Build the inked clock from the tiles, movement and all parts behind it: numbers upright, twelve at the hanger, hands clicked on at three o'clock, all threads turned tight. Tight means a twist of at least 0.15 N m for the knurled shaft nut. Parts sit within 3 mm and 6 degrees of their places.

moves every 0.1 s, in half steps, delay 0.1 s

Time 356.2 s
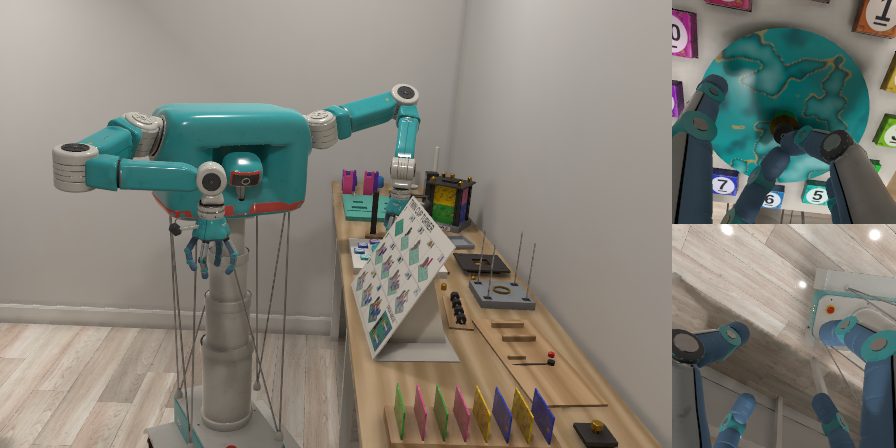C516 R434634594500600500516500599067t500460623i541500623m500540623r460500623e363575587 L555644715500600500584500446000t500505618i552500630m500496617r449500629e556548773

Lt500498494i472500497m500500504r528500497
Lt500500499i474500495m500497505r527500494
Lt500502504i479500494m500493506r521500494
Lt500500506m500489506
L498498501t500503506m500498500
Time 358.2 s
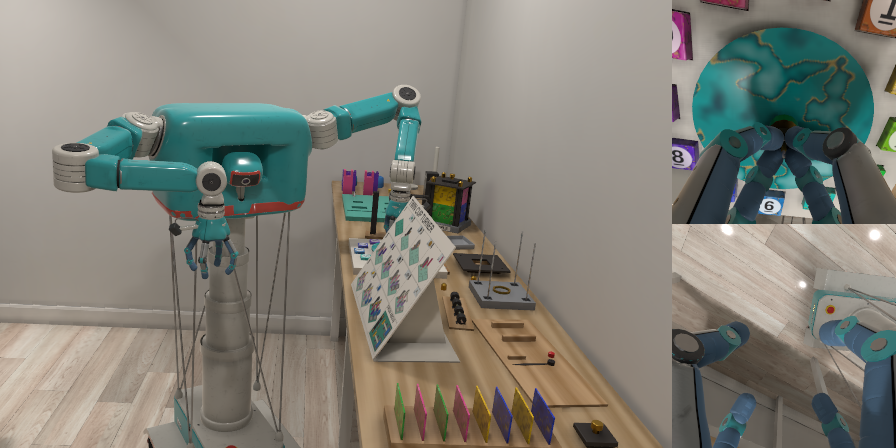C516 R434634594500600500516500599067t500460623i541500623m500540623r460500623e363575587 L555647715500600500582500442007t500511623i510500623m500490623r490500623e557548771

L500498500498522501500t500499500
L500500500500522500500
L498500501500522500500
L501500502499522498500
L501500502500522500500t500499499i502500501
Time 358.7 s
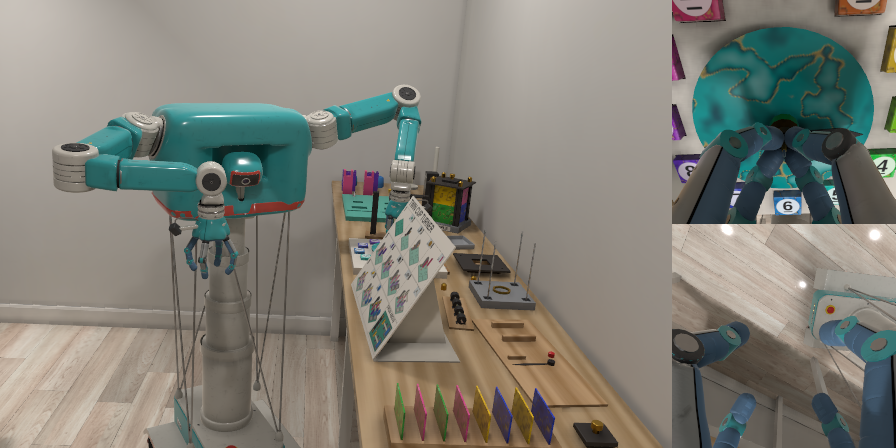C516 R434634594500600500516500599067t500460623i541500623m500540623r460500623e363575587 L555647715500600500570500428006t500510623i510500623m500490623r490500623e557548771

L500500500500522500500
L500500500500522500500
L498500501500522500500
L498500501500522500500t500501500i502500501
L500500500500524500500t500501501
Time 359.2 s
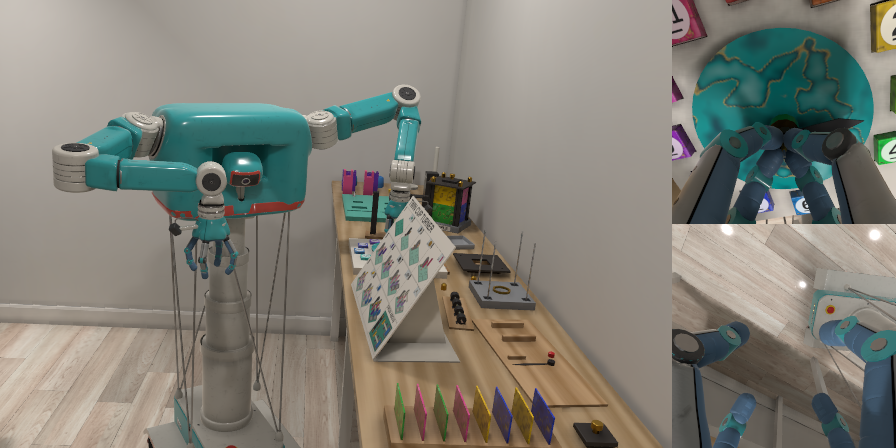C516 R434634594500600500516500599067t500460623i541500623m500540623r460500623e363575587 L555647715500600500552500415006t500509622i510500623m500490623r490500623e557548771

L500500500500524500500
L500500500500522500500
L500498500500520500500
L500498500500512500500t500502501i501500500
Li499500500
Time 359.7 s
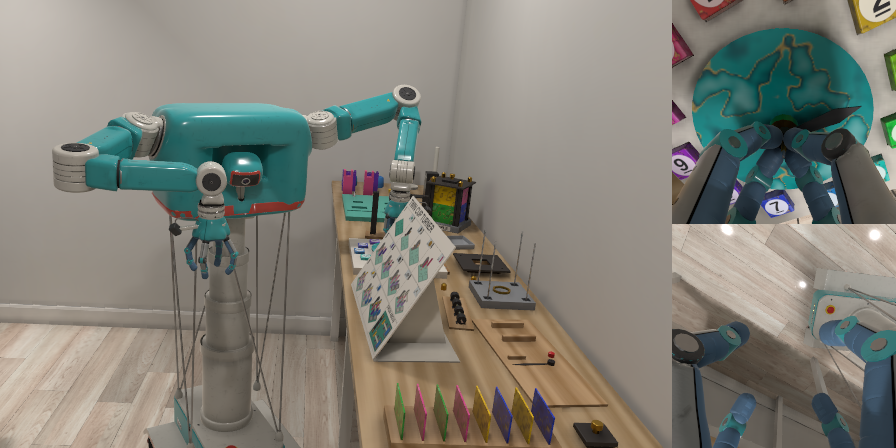C516 R434634594500600500516500599067t500460623i541500623m500540623r460500623e363575587 L555647715500600500535500406006t500509623i511500624m500490623r490500623e557548771

L499500503498502501500t500503501i499500499
hold
L499498503500500500500i498500499
Lt500500499i497500499
L500500500t500498499
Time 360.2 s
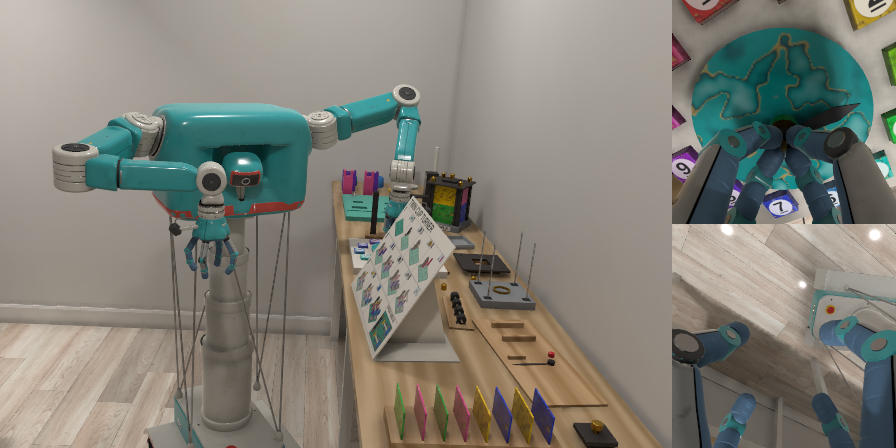C516 R434634594500600500516500599067t500460623i541500623m500540623r460500623e363575587 L555647716500600500534500406008t500512624i511500623m500490623r490500623e557548772

L500504500t500496499i497500499
L500510500t500498500
L498514501t500498500i498500500r501500500
L498518501
L498522501i499500501m500499501
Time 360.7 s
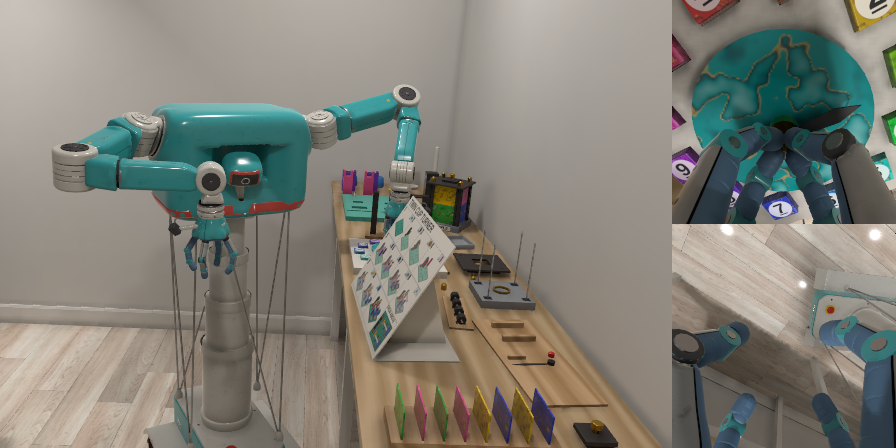C516 R434634595500600500516500599067t500460623i541500623m500540623r460500623e362575587 L555647715501600500534499406006t500509623i509500622m500490623r490500623e558548771

L498524501t500501500i500500502
L498524501r502500500
L498522501
L498514501
L498504501i501500501m500501500r501500500
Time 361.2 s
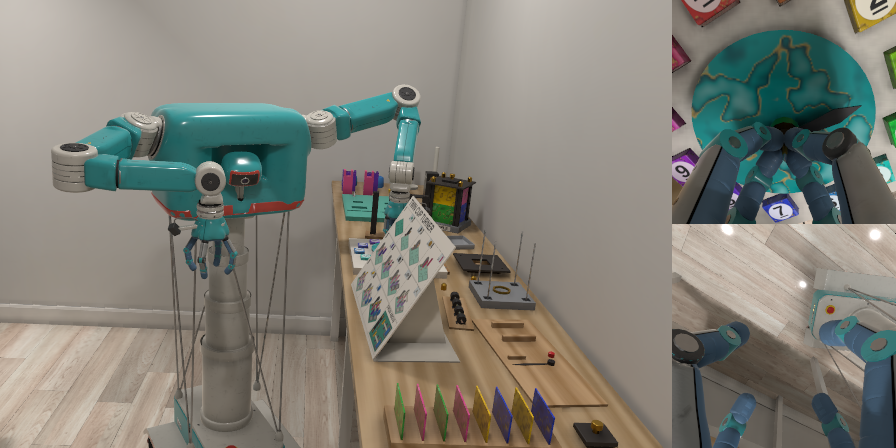C516 R433634595500600500516500599067t500460623i541500623m500540623r460500623e363575587 L556647715502600500534499406007t500510623i509500622m500490623r490500623e558548771

L498498501t500501501i502500501m500501499
L498492501i503500501
L498486501t500500501
L499484503i501500500
L501488502t500499499i499500500m500499500r499500500
